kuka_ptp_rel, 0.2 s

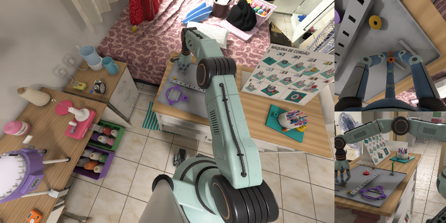R joints -22 67 39 -3 68 18, 625 269 46, 0 0 -100, 100 10 0, 12, tips 0 -12 147, 13 7 147, -13 7 147. Torso joints 280. Base. Camera 26 225 704, 35 10 -93, 26 -96 0

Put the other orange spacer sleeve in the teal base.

PTP_REL {A1 -0.06, A2 -1.34, A3 0.09, A4 0.02, A5 1.27, A6 0.00}
GRIP(0.0)
